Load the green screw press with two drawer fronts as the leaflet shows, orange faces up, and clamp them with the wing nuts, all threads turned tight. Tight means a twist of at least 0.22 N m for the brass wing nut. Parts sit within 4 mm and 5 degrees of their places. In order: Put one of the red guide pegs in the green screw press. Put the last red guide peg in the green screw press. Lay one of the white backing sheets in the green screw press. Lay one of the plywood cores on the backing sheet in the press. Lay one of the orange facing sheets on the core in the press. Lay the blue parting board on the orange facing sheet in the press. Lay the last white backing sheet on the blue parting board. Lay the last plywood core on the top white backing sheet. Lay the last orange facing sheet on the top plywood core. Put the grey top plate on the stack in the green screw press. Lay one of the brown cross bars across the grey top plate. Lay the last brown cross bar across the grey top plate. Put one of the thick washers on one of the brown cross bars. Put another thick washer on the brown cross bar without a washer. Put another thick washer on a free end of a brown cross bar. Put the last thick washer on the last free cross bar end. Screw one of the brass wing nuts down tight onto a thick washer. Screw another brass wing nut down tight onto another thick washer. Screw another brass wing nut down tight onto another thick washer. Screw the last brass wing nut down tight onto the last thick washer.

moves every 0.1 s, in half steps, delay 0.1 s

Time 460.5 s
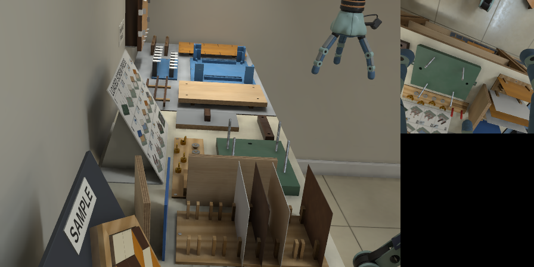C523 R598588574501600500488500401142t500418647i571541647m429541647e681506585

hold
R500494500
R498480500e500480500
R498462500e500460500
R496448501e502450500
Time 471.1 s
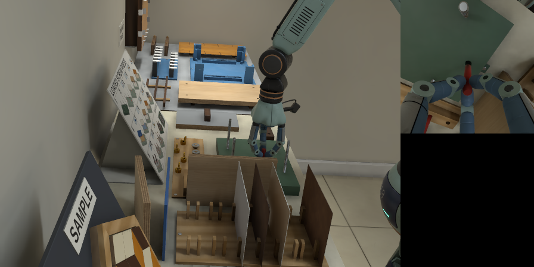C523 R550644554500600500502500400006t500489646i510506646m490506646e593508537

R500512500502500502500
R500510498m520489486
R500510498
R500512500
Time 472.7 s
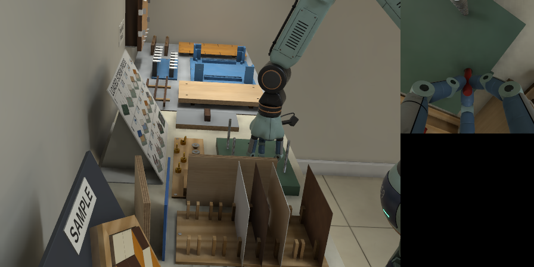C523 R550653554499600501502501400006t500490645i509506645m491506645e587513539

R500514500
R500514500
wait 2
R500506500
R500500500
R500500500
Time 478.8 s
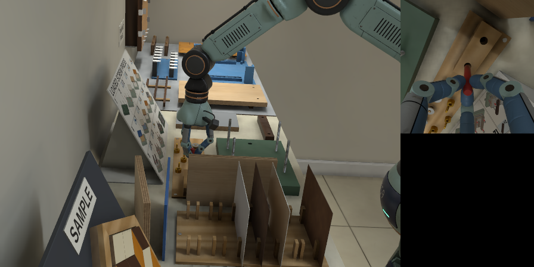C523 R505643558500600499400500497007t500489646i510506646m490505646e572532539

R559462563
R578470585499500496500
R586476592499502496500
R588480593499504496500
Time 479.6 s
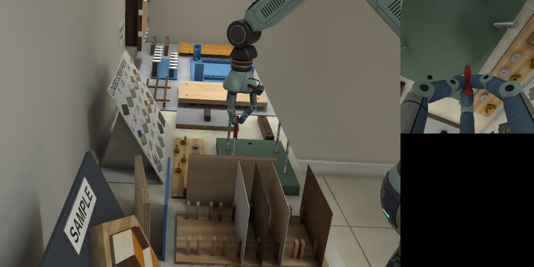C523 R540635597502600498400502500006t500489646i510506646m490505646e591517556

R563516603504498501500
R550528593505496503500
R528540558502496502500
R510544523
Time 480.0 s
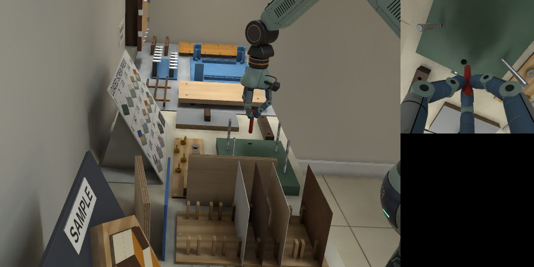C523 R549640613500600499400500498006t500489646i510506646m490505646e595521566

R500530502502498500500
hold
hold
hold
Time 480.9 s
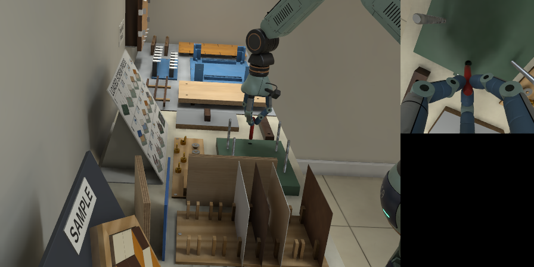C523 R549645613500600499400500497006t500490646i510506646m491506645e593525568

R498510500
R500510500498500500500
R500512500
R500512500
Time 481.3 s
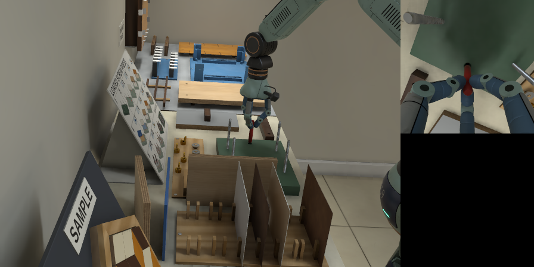C523 R549648613501600497400501498006t500490646i510506646m491505645e593526569

R500510500
R500512500
R500514500
R500516500
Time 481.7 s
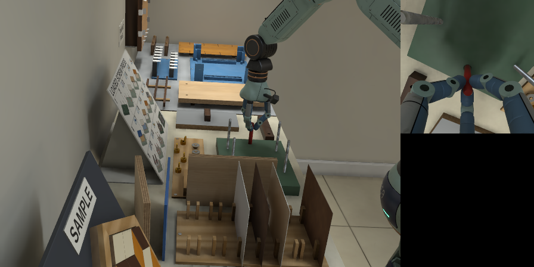C523 R548650613501600497400501497006t500490646i510506646m491505645e592527570

R500516498
R500518498
R502518500
R502518500
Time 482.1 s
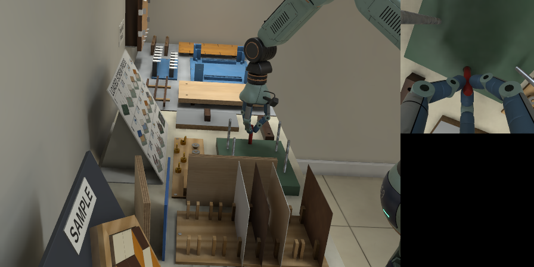C523 R548652613501600497400501497006t500490646i510506646m491505645e591529570

R500518500
R500516498
R500514498
R500514500
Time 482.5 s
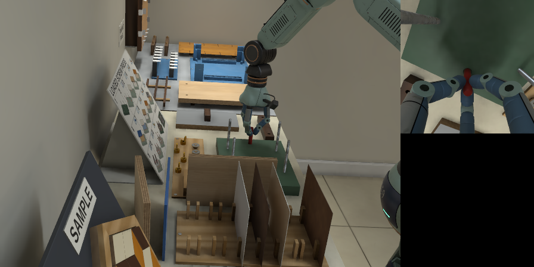C523 R548653613501600497400501497006t500490646i510506645m491505645e591529571

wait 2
R500506500
R500500500
R500498500
hold
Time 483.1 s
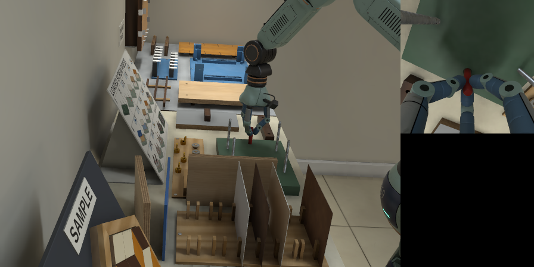C523 R548653613501600497400501497006t500489646i510506646m491505645e591529570

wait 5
R500498500
hold
hold
Rt500508496i490494494m510495495
R500496500t500501500i499500500m501500500
Rt500498500i502501500m498501500
Rt500496500i503502500m497502500
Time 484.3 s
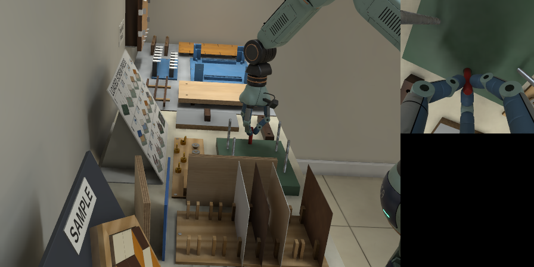C523 R548653613501600497400501497010t500487647i512507647m489506646e591529570

Rt500490499i508505499m492505499
R500496498t500490500i509505500m491505500
R499474496502502500500i506503500
R499450484502504500500m496502501
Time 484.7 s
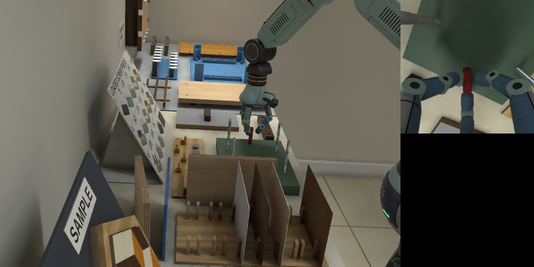C523 R548650612501600498400501498028t500478646i519511646m481511646e592527569

R493440444502508498500
R488444403501508496500
R484452377499506496500
R483460369497504496500
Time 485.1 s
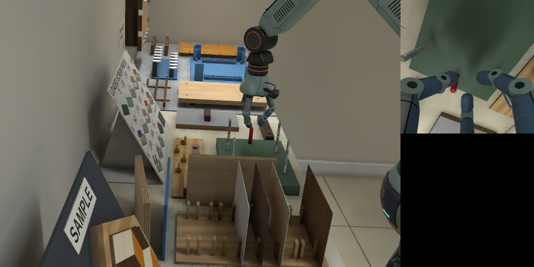C523 R546637591503600499400503503030t500477646i520511646m480512646e594515557

R483464367497502494500
R481468369
R481472367497498496500
R481474367497496496500
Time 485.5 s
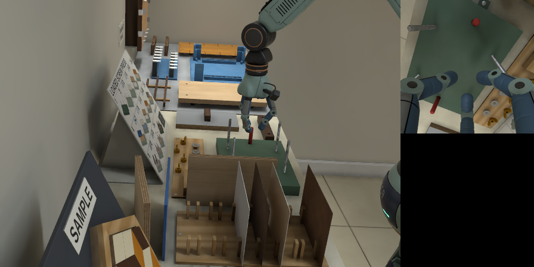C523 R542630562506600499400506503030t500477646i520511646m480512646e595507541

R478476366498496498500
R476480364498496500500
R476484364498496500500
R476486362498496502500
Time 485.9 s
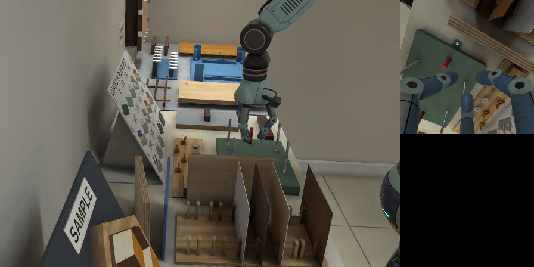C523 R537626534506600499400506500030t500477646i520511646m480512646e595504527

R474490362498496502500
R472492363498496502500
R472494365499498504500
R473496373499498506500
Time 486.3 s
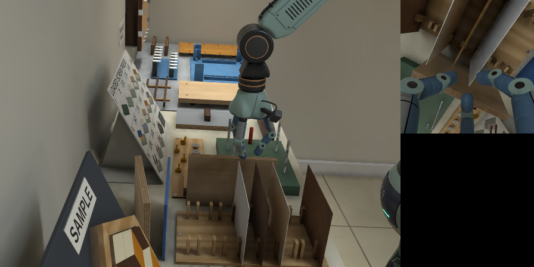C523 R532624508504600500400504498030t500477646i520511646m480512646e594504514

R480498404
R487498433
R493500469498500502500
R496500490
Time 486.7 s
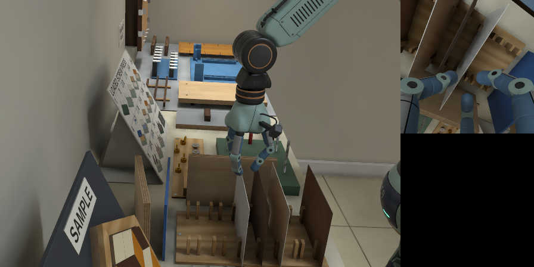C523 R529624493502600500400502497030t500477646i520511646m480512646e593505507

R500500500498500500500
hold
hold
R503524504500500502500t500503500i498499500m503498500
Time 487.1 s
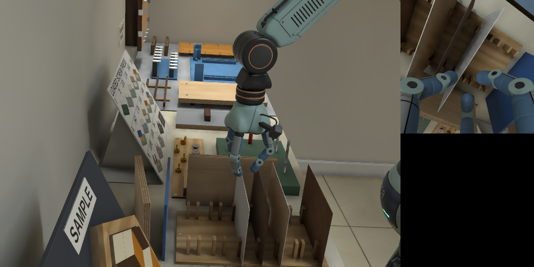C523 R529624493502600499400502497030t500477646i520511646m480512646e593505507

R507550505t500507497i491495496m509495496
R505558505500502502500t500503500i498499500m503499500
R502552502t500508497i489494496m511494495
R500530500t500497502i503502502m497501502
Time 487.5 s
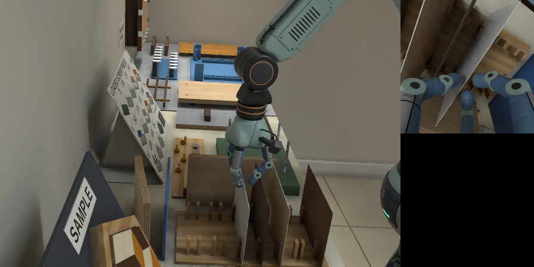C523 R530635493500600500400500498018t500482645i515508645m486509645e588509507

Rt500507497i492495496m509495496
Rt500496502i505503503m494503503
hold
Rt500500502i501501503m499501503
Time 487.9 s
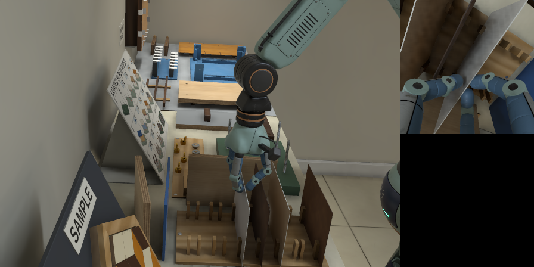C523 R530636493500600500400500498018t500482646i514508645m486508645e588510507

R500502500t500503501i498499501
Rt500504500i496498500m504498500
Rt500505500i496497500m505497500
Rt500505500i496498500m504497500
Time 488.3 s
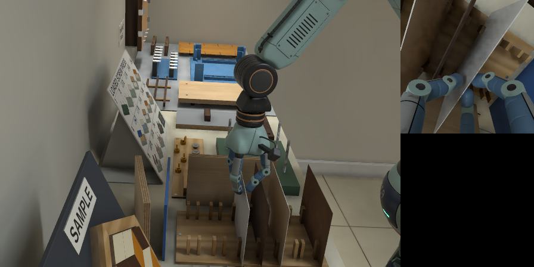C523 R530636493500600500400500498012t500486646i512507647m488507647e588510507

Rt500505500i496498500m504497500
Rt500505500i495498500m505497500
Rt500505500i496497500m505497500
Rt500499500i495497500m505497500
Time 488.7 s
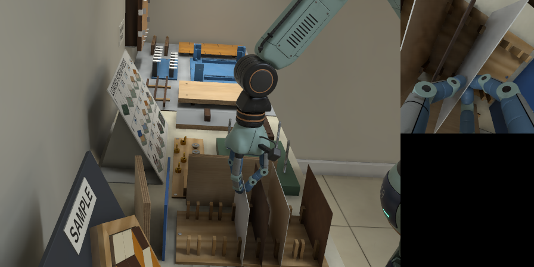C523 R530636493500600500400500498002t500491647i508505647m493505648e588510507

Rt500504498i495497497m505496497
Rt500510494i488493492m512492491
Rt500517491i482489486m519489485
Rt500517490i481489485m520489484
R500498500m520488485
R500492500
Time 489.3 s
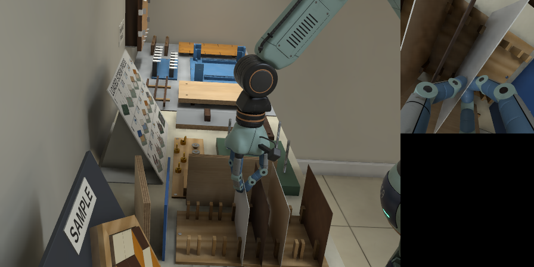C523 R530636493500600500400500498000t500492646i505504646m495503646e588510507

R500472500
R500450500
R502434500
R502428500
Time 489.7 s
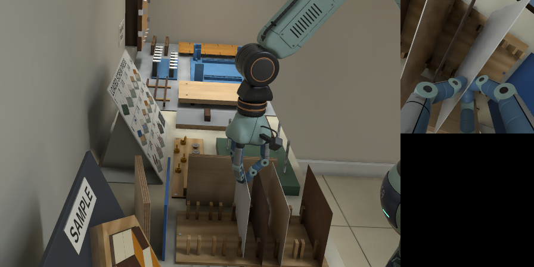C523 R530625493500600500400500498000t500492646i505504646m495503646e593506508

R500426500
R500426502498502500500
R500416514492514499500
R501406532483528497500
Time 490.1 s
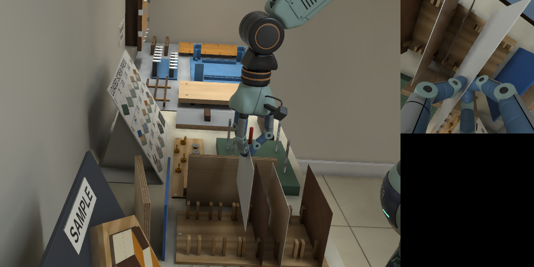C523 R530607495500600495400500505000t500492646i505504646m495503646e602499510

R508406562472542492500
R516416587466554489500
R526446599461564484500
R536476599456568479500
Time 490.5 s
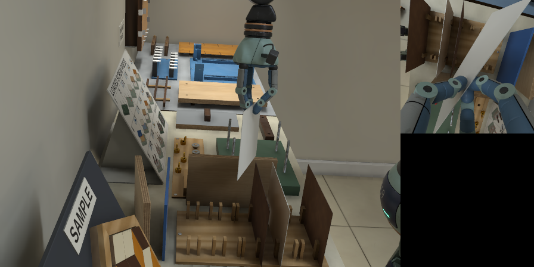C523 R534593510501596473409512539000t500492646i505504646m495503646e611494521

R538500595450568478500
R536516585446566480500
R533526578445568483500
R532532574445568487500
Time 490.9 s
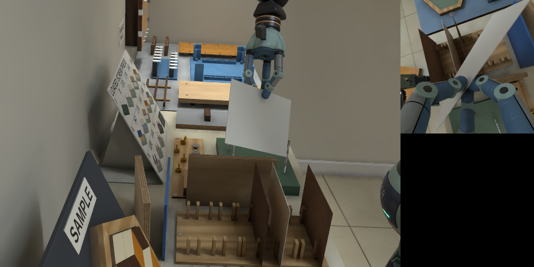C523 R541594528491578438442546567000t500492646i505504646m495503646e611496535

R534540575445568489500
R535544577444572491500
R537546581444576493500
R539548581446576494500
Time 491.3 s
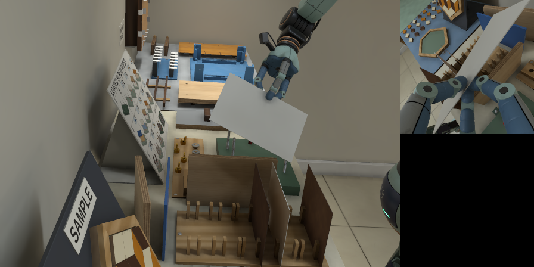C523 R547602545456549425483577561000t500492646i505504646m495503646e610502553

R542550582451576496500
R544554584453580497500
R546554586459580498500
R549554587465580499500
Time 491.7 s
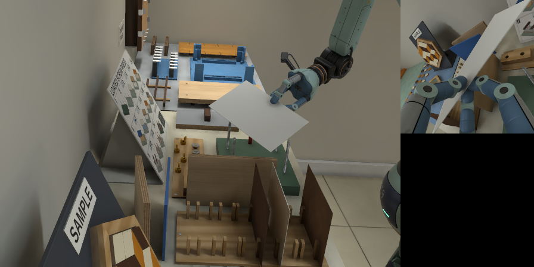C523 R556613564418527449512594530000t500492646i505504646m495503646e615512573

R552554585471578499500
R551550577477570498500
R540538558485552496500
R526524538491534497500
